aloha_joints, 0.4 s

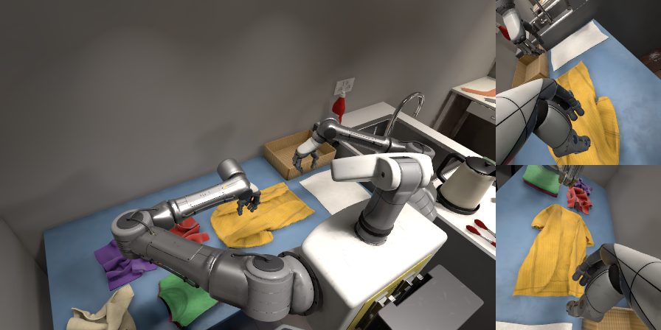R joints 39 70 -36 112 90 -74 -25, 575 -348 205, -8 -20 -98, 37 91 -22, 36, tips 14 25 134, 25 77 135, 6 77 136, -11 77 131. L joints 66 46 -69 128 72 -67 12, 492 26 205, -3 20 -98, -15 97 20, 36, tips 14 -25 134, 25 -77 135, 7 -77 135, -11 -77 132. Torso joints 795. Base. Camera -120 446 1081, 63 -42 -66, -52 -85 5
[1.150, 0.810, -1.201, 2.229, 1.258, -1.170, 0.209, 0.34, 0.014, -0.025, 0.134, 0.025, -0.077, 0.135, 0.007, -0.077, 0.135, -0.011, -0.077, 0.132, 0.685, 1.223, -0.622, 1.951, 1.566, -1.299, -0.433, 0.34, 0.014, 0.025, 0.134, 0.025, 0.077, 0.135, 0.006, 0.077, 0.136, -0.011, 0.077, 0.131, 0.795, 0.000, 0.000, 0.000]

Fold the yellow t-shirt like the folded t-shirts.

[1.175, 0.621, -1.248, 2.090, 1.192, -1.127, 0.213, 0.33, 0.014, -0.026, 0.134, 0.025, -0.076, 0.135, 0.007, -0.076, 0.135, -0.011, -0.077, 0.132, 0.709, 1.154, -0.639, 1.834, 1.597, -1.307, -0.609, 0.33, 0.014, 0.025, 0.134, 0.025, 0.076, 0.135, 0.006, 0.076, 0.136, -0.011, 0.077, 0.131, 0.796, 0.000, 0.000, 0.000]
